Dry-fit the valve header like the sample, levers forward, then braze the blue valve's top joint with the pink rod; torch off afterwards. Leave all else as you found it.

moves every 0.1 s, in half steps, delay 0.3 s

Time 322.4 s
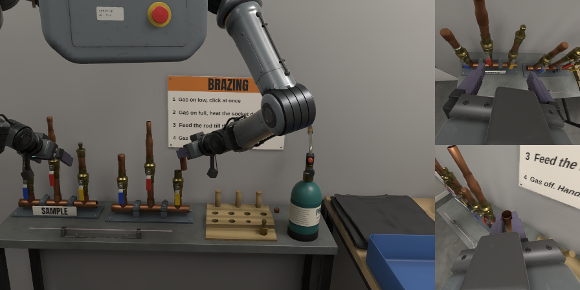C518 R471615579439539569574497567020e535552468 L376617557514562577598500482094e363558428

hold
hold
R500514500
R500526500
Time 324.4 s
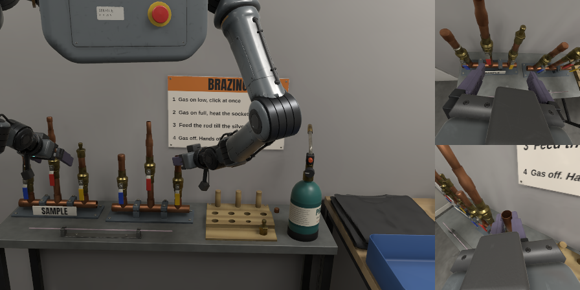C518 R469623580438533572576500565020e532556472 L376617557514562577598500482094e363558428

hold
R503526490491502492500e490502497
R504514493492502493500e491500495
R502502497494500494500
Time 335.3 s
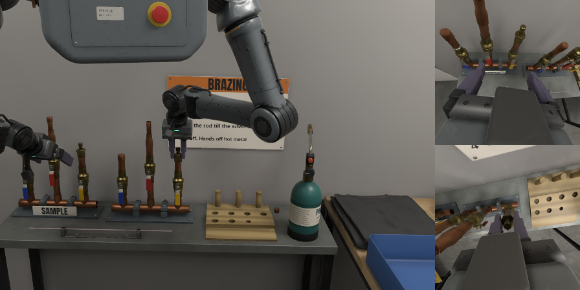C518 R469620581499596526600500501036e537566506 L376617557514562577598500482094e363558428

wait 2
R500478496
R503458488500500500493
R515452474500504500500
R533458464501508498500
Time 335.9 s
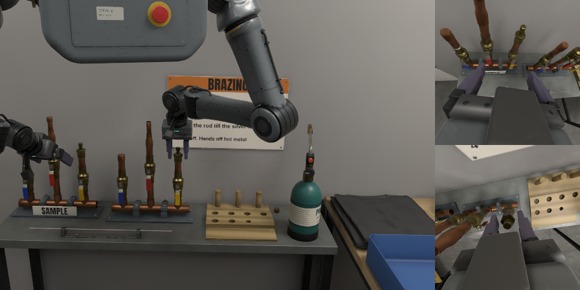C518 R469620581500596527600500501043e537566505 L376617557514562577598500482094e363558428

R561478459504516498500
R583504461506522497500
R596528475506524497500
R596542494506524497500
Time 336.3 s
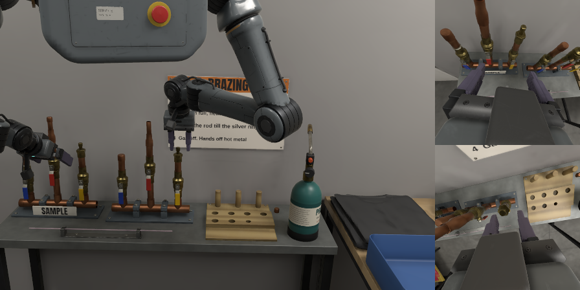C518 R474610574501596528600500496043e546561500 L376617557514562577598500482094e363558428

R592550505506522497500
R591554514506522497500e538460499
R590558516505522496500e522474494
R589558518505522496500
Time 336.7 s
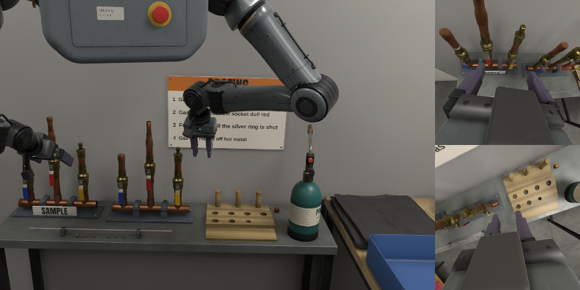C518 R495617570509594532598498478036e564546501 L376617557514562577598500482094e363558428

R588556520506522497500
R588556520506522497500
R587558521506522497500e496504495
R585560525506522497500e492510502
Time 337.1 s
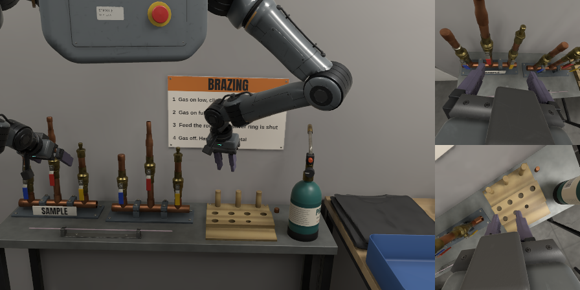C518 R515630574517593533592497462036e567542499 L376617557514562577598500482094e363558428

R582560530506522497500e484520507
R577562534506522497500e478528513
R574564539506522497500e471534522
R570564543506524497500e467538532
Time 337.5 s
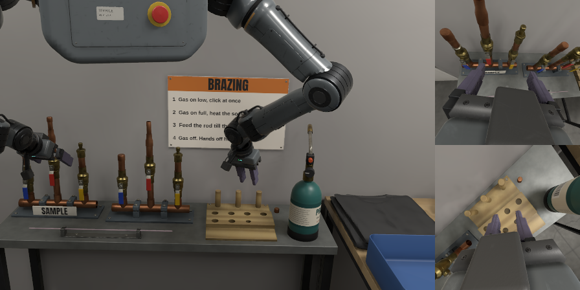C518 R535643579525591534584497446036e565545499 L376617557514562577598500482094e363558428

R562566548506524497500
R557564550506520497500
R543552541504516498500
R529536529503512499500
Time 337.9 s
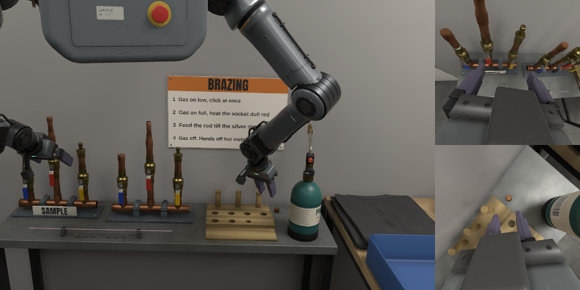C518 R551658588533588533573498432036e557553506 L376617557514562577598500482094e363558428

R514518515503506499500
hold
hold
hold
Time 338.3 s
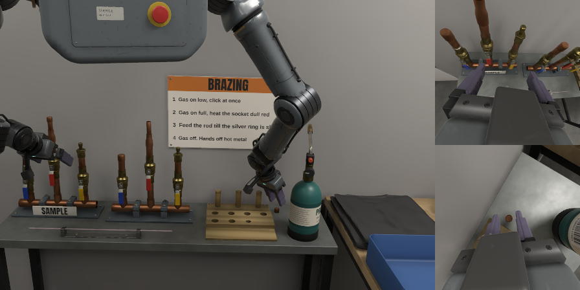C518 R560668597538587532565500424036e551559513 L376617557514562577598500482094e363558428

R503512499
R503526499
R500530500
R500526500
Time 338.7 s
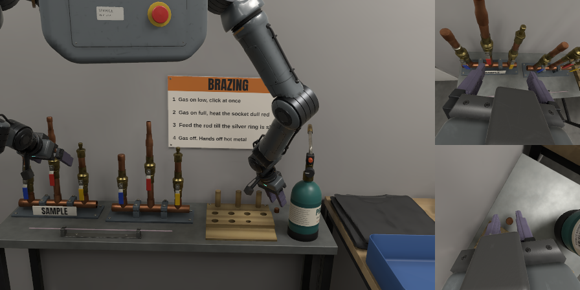C518 R560669597538587533565500424036e550559514 L376617557514562577598500482094e363558428

R500514500
R500504500
hold
R500500500500500500464
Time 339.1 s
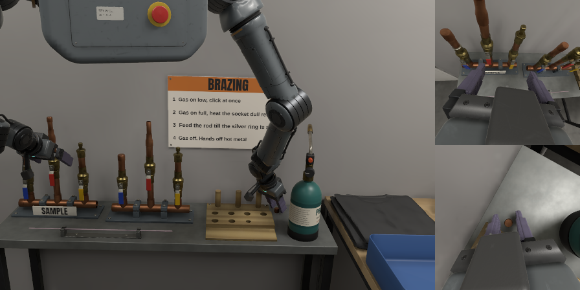C518 R560674597538587533565500424036e547561516 L376617557514562577598500482094e363558428

hold
hold
hold
hold
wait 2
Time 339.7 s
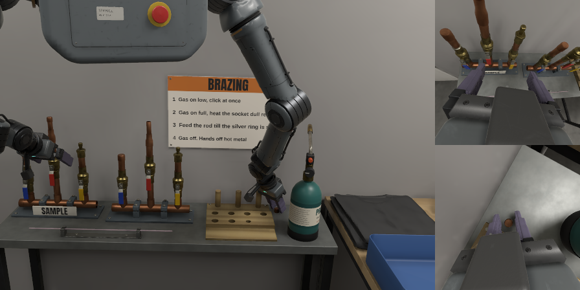C518 R560674597538587533565500424019e547561517 L376617557514562577598500482094e363558428

hold
R498478499
R491454499500498500500
R474434496500490500500e542470469
R452422495500484500500e547464467
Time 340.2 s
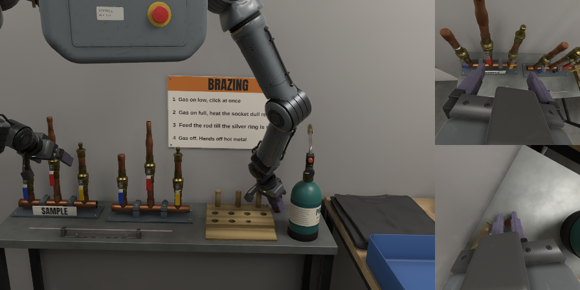C518 R560672597538587533565500424018e548561515 L376617557514562577598500482094e363558428

R439418494500480500500e543464470
R434420494500478500500e538466476
R430424493500478500500e532470484
R425428493500478500500e527474493
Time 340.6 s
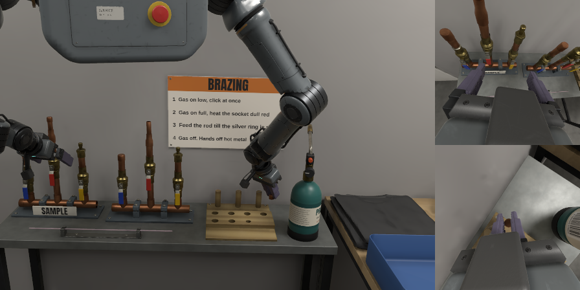C518 R551656596534587537573500432018e557553508 L376617557514562577598500482094e363558428

R421430493500478500500e524476503
R419432492500478500500e522480510
R417436491500478500500e518482517
R417438491500480500500e515486525
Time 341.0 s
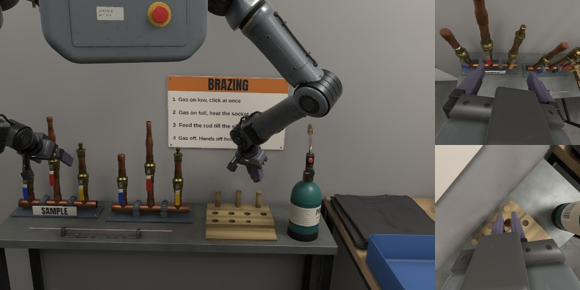C518 R534639594528586542583500445018e564547506 L376617557514562577598500482094e363558428

R416438492500480500500e514488536
R416438492500478500500e511490544
R415438491500478500500e509490552
R416438490500478500500e504492560
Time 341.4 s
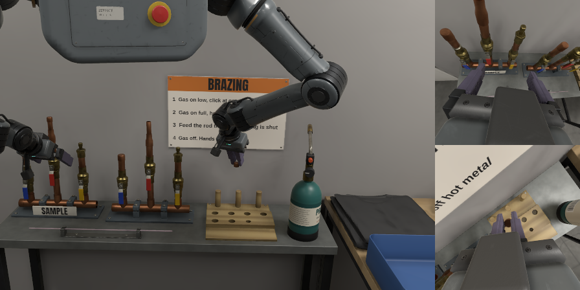C518 R516625592521587546591500459018e568544512 L376617557514562577598500482094e363558428

R416438490500478500500e498494566
R416438490500478500500e489498563
R416438490500478500500
R414440489499480502500
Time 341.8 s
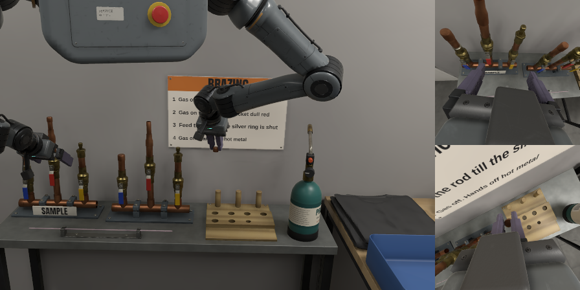C518 R497611590512586549597500476018e569541526 L376617557514562577598500482094e363558428

R412442488499480502500
R410444487500478500500
R411446489500478500500
R408450487500478500500
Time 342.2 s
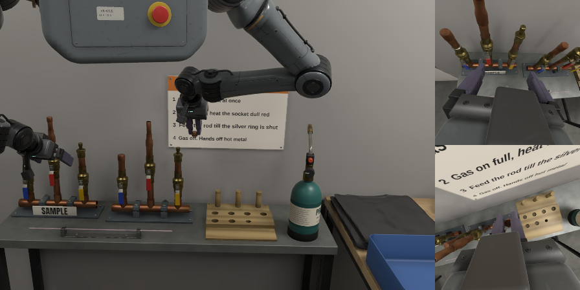C518 R478597587504587550600500491018e563545537 L376617557514562577598500482094e363558428

R401458486500478500500
R407464489500478500500
R424474490499482502500
R447486492499488502500
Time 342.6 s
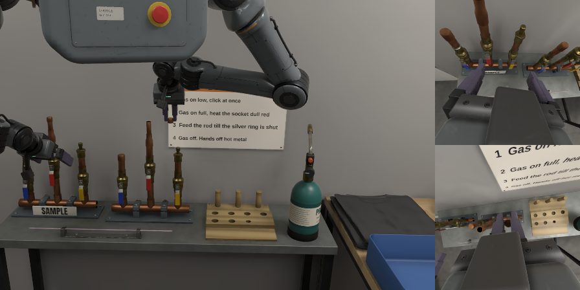C518 R457586584496586550600499509018e548555543 L376617557514562577598500482094e363558428

R473494495
hold
hold
hold
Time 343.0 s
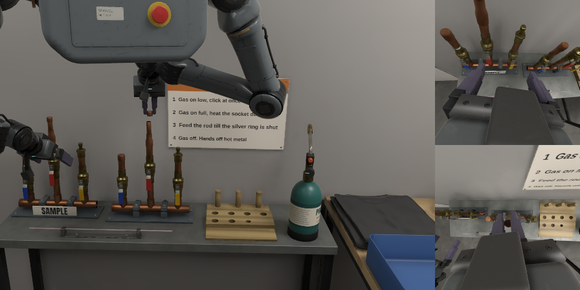C518 R445582583491587549598500518018e536561545 L376617557514562577598500482094e363558428

R502516501
R502530501501500498500
R502530501
R499524502
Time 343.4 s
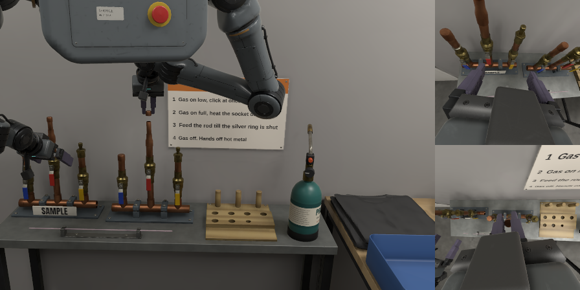C518 R445583583491587549598500518018e537561545 L376617557514562577598500482094e363558428

R500522500
R502528497
R506534497
R508530498
